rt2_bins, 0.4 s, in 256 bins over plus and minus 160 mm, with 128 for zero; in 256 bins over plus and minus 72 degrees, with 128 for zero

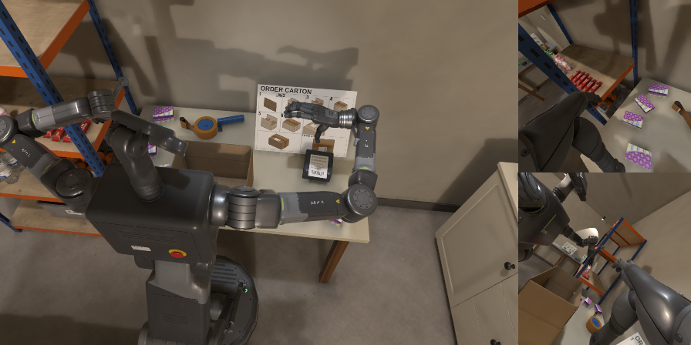R 379 -362 1172, 0 71 -71, 0 71 71, 96, tips 15 -36 106, 21 130 107, 4 131 108, -12 131 105, -30 124 85. L 366 279 1143, 22 -20 -96, -43 -90 9, 96, tips 15 20 119, 21 -114 120, 4 -114 121, -13 -115 117, -28 -112 97. Base. Camera -421 -318 2047, 57 7 -82, 12 -99 0

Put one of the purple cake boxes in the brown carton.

0 128 128 128 128 128 128 0 128 128 128 128 128 128 128 128 128 128 128 128 128 128 128 148 143 53 128 128 128 0 128 128 128 128 128 128 128 128 128 128 128 128 128 128 128 128 128 128
